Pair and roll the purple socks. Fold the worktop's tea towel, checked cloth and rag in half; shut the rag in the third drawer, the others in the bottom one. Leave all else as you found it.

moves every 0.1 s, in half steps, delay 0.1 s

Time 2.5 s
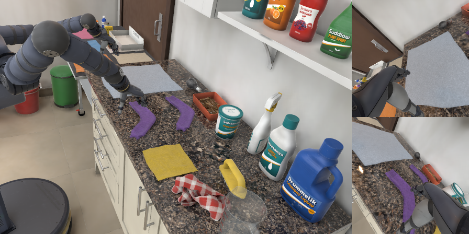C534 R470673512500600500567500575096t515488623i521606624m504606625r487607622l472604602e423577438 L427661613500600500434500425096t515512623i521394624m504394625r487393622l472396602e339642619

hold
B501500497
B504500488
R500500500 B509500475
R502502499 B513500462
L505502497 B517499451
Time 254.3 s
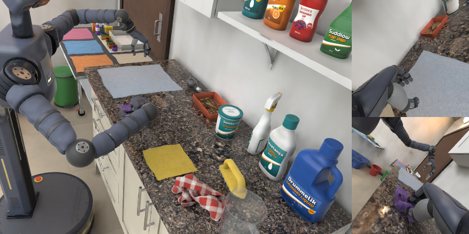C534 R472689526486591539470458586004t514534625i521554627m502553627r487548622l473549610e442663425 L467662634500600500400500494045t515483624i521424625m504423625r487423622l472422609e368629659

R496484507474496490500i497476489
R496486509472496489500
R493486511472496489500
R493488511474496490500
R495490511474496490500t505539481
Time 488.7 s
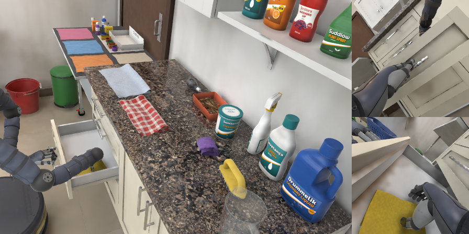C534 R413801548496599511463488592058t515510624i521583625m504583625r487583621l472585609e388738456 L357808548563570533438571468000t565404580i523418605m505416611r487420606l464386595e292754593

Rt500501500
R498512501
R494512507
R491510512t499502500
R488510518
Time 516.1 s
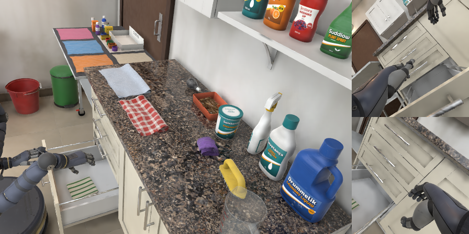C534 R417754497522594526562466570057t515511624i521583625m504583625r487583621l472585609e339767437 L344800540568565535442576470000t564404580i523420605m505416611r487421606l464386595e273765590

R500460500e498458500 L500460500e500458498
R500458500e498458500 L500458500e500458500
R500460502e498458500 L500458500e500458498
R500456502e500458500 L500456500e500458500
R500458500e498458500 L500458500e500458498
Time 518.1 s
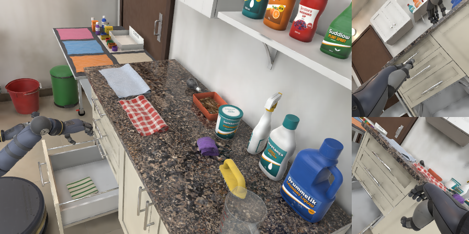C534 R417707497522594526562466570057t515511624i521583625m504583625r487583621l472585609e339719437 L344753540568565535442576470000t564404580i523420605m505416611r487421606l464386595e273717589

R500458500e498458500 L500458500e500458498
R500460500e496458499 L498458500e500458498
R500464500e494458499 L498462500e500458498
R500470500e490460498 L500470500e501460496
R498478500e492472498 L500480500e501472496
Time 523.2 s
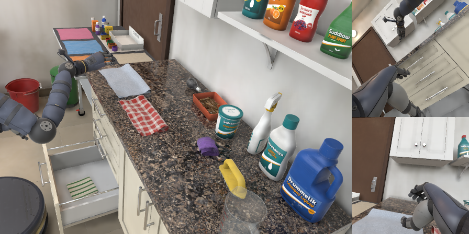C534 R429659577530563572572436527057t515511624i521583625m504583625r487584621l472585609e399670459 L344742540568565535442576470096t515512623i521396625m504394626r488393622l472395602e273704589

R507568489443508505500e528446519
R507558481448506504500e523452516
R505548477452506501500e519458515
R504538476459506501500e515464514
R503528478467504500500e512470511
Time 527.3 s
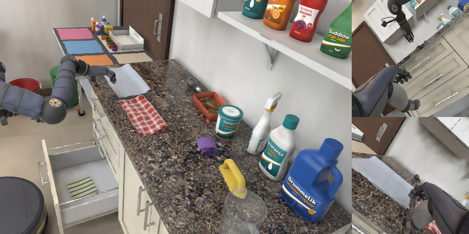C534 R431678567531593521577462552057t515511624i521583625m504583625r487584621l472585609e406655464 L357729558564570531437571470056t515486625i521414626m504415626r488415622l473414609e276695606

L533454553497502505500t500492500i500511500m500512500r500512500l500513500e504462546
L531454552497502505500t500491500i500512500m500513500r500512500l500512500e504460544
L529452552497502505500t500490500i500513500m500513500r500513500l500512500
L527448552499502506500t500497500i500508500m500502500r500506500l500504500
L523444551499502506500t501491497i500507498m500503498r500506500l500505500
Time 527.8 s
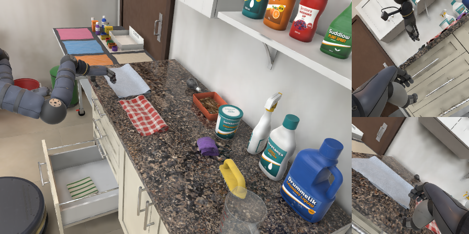C534 R431678567531593521577463552057t515511624i521583625m504583625r487584621l472585609e406655464 L367715574560575527432566469022t515471625i521433626m504435626r488435622l472434609e277682620

L521440552497502505500t500498499i500505499m500504499
L517436551497502505500t500491498i500506499m500505499e494444542
L515432551499502506500t501482494i500510497m500506498e495440540
L515432551499502506500t503471487i499516494m500508497e491438537
L517434551497502505500t500503501i500499501m500500501
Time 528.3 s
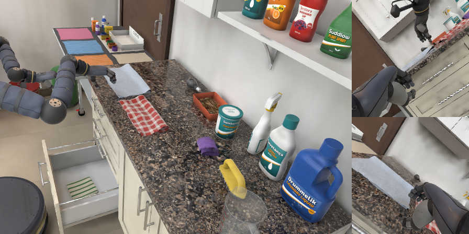C534 R431678567531593521577463552057t515511624i521583625m504583625r487584621l472585609e406655464 L371700586557578525428562469001t516457621i521443623m504439624r488438622l472436609e276670629

L517438549497502505500t500509504i500497502m500498502
L519444550496500507500t500514505i501494502m500496502
L521452550498500508500t499509503i501497501m500498501
L527460550498500508500i500498501
L533470551496500507500
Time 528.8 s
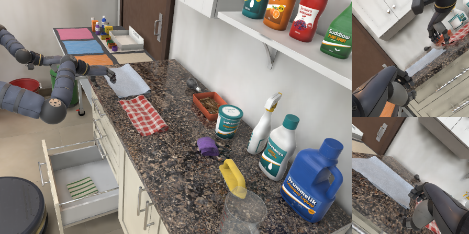C534 R431678567531593521577463552057t515511624i521583625m504583625r487584621l472585609e406655464 L377684601551583522423556468013t515467624i521438625m504438625r488438622l472436609e273653637

L537478552496500509500
L543482553495500511500e516468510
L549482555495500511500
L555484556495500511500
L557488554495500513500
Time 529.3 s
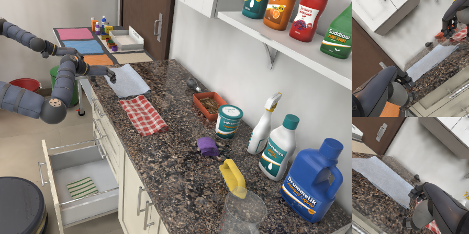C534 R431678567531593521577463552057t515511624i521583625m504583625r487584621l472585609e406655464 L389679615543589518418546466014t515468624i521439626m504438625r488438622l472436609e277646639

L561490555495500513500
L559492553495500511500
L537496533496500507500
L514498511
hold
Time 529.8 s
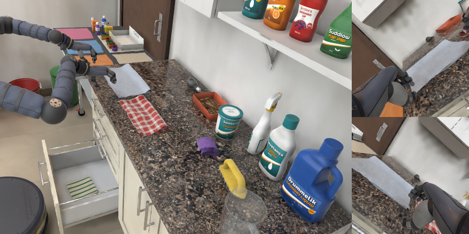C534 R431678567531593521577463552057t515511624i521583625m504583625r487584621l472585609e406655464 L400678625535593514414537465014t515468624i521439626m504438625r488438622l472436609e286644639

hold
hold
hold
L500502500
L498502500
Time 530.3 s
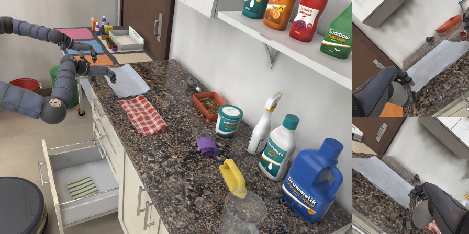C534 R431678567531593521577463552057t515511624i521583625m504583625r487584621l472585609e406655464 L400678625535593514414538465014t515468624i521439626m504438625r488438622l472436609e286644639

hold
hold
hold
R512502509494502509500t500497500i500502500m500502500r500502500l501501500 L515502508496498509500t500508500i500492500m500492500r500492500l500492500e523486499
R523506518488502518500 L529504517492498519500t500516500i500484500m500486500r500484500l499485500
R528506521487502520500l500501500 L534506520491498522500t500523500i500477500m500481500r500478500l499481501
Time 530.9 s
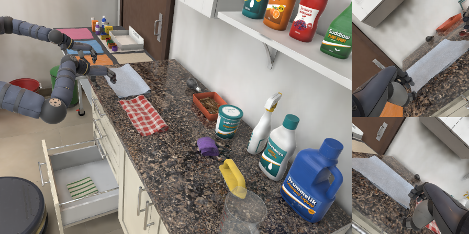C534 R432678568529594520578465552058t515511624i521583625m504583625r487584621l472586609e406654465 L401679626532594513414535464017t515469624i521437626m504437625r488436622l472435609e288643639

R526510519487502520500l500502500 L531510518491498522500m500485500l501486500
R523508518488502518500 L527508515491498521500m500489500
R519510515490502516500l500501500 L523508514493498519500l501496499
R517510514490502514500 L522510513494498515500
R518512512491502512500 L520514511495498513500
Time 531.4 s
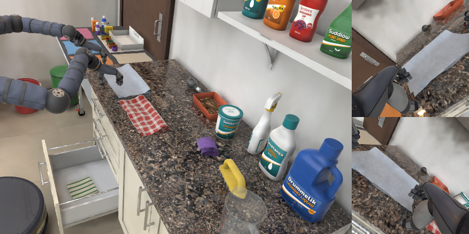C534 R438681573511599507583487554062t515509624i521585625m504585625r487585621l473588609e406649477 L408681630512599505409513460062t515492624i521415626m504415625r488415622l473414609e302640636

R514514510491500510500 L518514510495498513500l500499500
R513514507493500511500 L515514508495500511500
R509514506496502509500 L511514505496500509500
R505516505496500507500 L508516502496500507500
R503518503497500505500 L505518503497500505500
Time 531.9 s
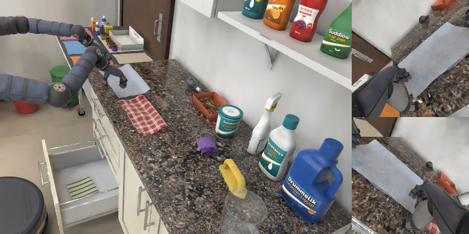C534 R441685575500600501585499553062t515509624i521585625m504585625r487585621l473588609e404648483 L412685632501600501409501459062t515492624i521415626m504415625r488415622l472412609e309640633

R504520501497500505500 L503522503497500505500
R504522501 L501522502
R502520500498500501500 L500520500500500502500
R500516500 L500516500
R500514500 L500512500
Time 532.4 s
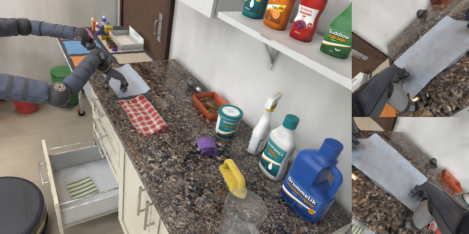C534 R442690575497600498584504554062t515509624i521585625m504585625r487585621l473588609e403650484 L413691633497600499409497459062t515492624i521415626m504415625r488415622l472412609e311642631

R500512500 L500510500
R500508500 L500508498
R500504500
L500502500
hold
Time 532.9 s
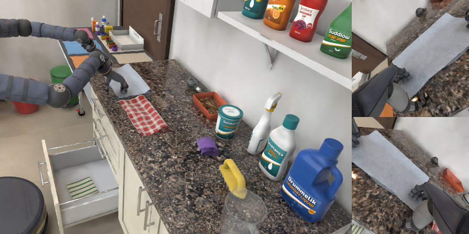C534 R442693575497600498584504554062t515509624i521585625m504585625r487585621l473588609e403651484 L413693633498600499409497459062t515492624i521415626m504415625r488415622l472412609e311642631

hold
R491500494 L489500493
R482500490 L480500489e486496509
R477500486 L476500488e483492510
R476500488 L476500488
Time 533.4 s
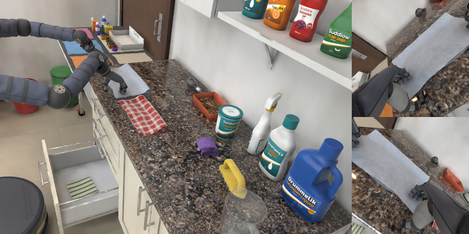C534 R440693574497600498584504553062t515509624i521585625m504585625r487585621l473588609e403651483 L411693632498600499409497459063t515492624i521414626m504414625r488415622l472412609e309642632

R478500489 L476502488
R480500489e506496485 L478502489
R480500489e505498481 L478500487
R478500489 L477500486
R478500487 L476500488500500502500m500501500
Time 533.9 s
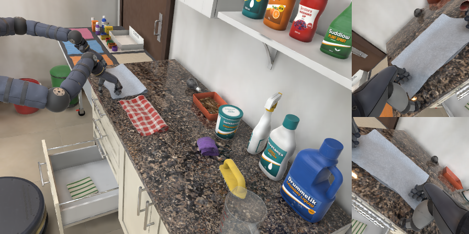C534 R433693571497600498584503554062t515509624i521585625m504585625r487585621l473588609e405652478 L404693628498600499409498459063t515492624i521414626m504414625r488415622l472412609e303642635

R480500489 L478500489
R487500493 L487500493
hold
hold
hold
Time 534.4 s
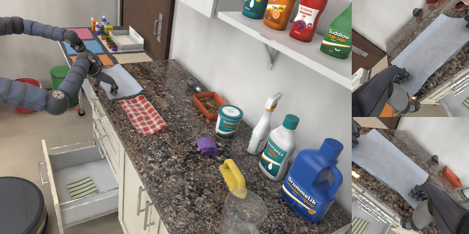C534 R430693569497600498584503554062t515509624i521585625m504585625r487585621l473588609e405653476 L401693626497600499409497459063t515492624i521414626m504414625r488415622l472412609e301642636

hold
R491500496503500497500 L489502495501500496500
R482504490506500491500 L480504489504500491500
R475508484510500482500 L472508487508498481500
R471510485517500473500 L471512485513498472500
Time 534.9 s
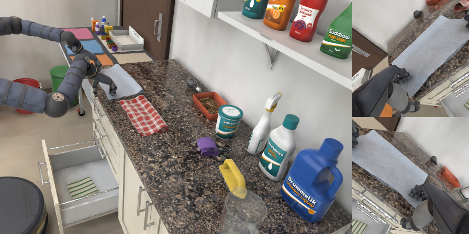C534 R428693568502600501584498553062t515509624i521585625m504585625r487585621l473588609e405654474 L398693625502600501409502459063t515492624i521414626m504415625r488415622l472412609e298642637

R473514485519500470500 L471514485516500467500
R475514486519500470500 L473516485516500467500m500501500
R475514486519500470500 L475516486514500466500
R477516486520500468500e487530468 L477516486515500464500
R478516489520500468500 L477516486516500465500
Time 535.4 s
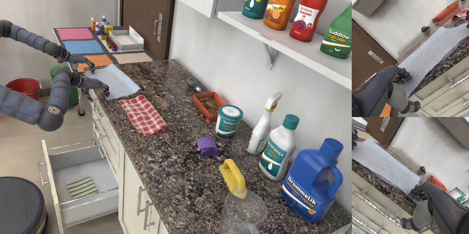C534 R422697564529594518579465550062t515509624i521585625m504585625r487585621l473588609e402663464 L392697622532594515415535461063t515492624i521414626m504414625r488415622l472412609e283649638

R478514489519500470500 L477514486516500467500
R478514489521500470500 L478514489514500466500e463532489
R482512490519500470500 L480514489514500468500e470530489
R489508493511500480500 L487510493509502479500
R496502499 L497504497
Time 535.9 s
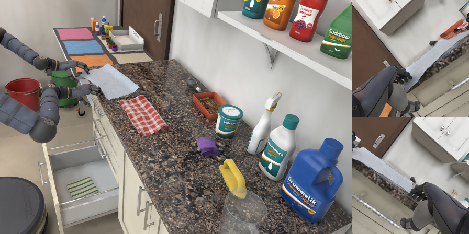C534 R417699562554577534565437541062t515509624i521585625m504585625r487585621l473588609e397672457 L387700619558578526429563468062t515492624i521414626m504415625r488415622l472412609e273658635

hold
Lm500499500
hold
hold
hold
R504488501499500504500
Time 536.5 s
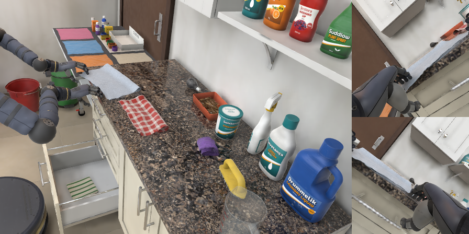C534 R417700562554577534565436541062t515509624i521585625m504585625r487585621l473588609e397673457 L387700619559577526430564468063t515492624i521414626m504414625r488415622l472412609e272659635

R505476503497500505500
R509472504494500509500
R515476508492500515500
R525480514487500522500e520464519
R532484520481500526500e522458528
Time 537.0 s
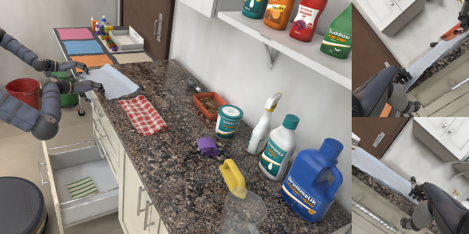C534 R420694564545585528572447545062t515508624i521585625m504585625r487585621l473588609e400667460 L387700619559577526430564468063t515492624i521414626m504414625r488415622l472412609e272659635

R536484523481500528500e519460531
R532488522483500529500e515466530
R523492516487500522500e511474523
R517500508493500513500e507484516 Lm500501500
R511506505496500509500
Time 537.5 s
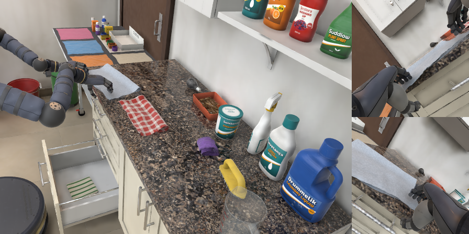C534 R427692568526595516581469551062t515508624i521585625m504585625r487585621l473588609e404659467 L387700619559577526430564468063t515492624i521414626m504414625r488415622l472412609e272659635

R509510504496500507500
R505516503497500503500
R504520501498500501500
R502514500
R500504500
